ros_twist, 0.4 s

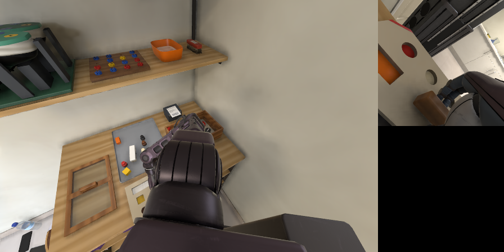R 248 -257 32, 17 13 -98, -61 79 0, 32, tips 13 17 104, 20 62 105, 5 61 105, -8 34 56, -18 33 50. Base. Head -83 49. Camera 59 -81 754, 8 -65 -75, -99 -12 0

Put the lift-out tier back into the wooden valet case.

twist: {linear: {x: 0.000, y: 0.000, z: 0.000}, angular: {x: 0.00, y: 0.00, z: 0.00}}
gripper: {position: 0.022}
thumb: {thumb_x: 0.000, thumb_y: 0.011, thumb_z: -0.001}
index: {index_x: -0.001, index_y: -0.011, index_z: 0.000}
middle: {middle_x: 0.000, middle_y: -0.013, middle_z: 0.000}
ring: {ring_x: 0.000, ring_y: 0.000, ring_z: 0.000}
little: {little_x: 0.000, little_y: 0.000, little_z: 0.000}
cmd_vel: {linear: {x: 0.000, y: 0.000}, angular: {z: 0.000}}
head: {pan: 0.00, tilt: 0.00}
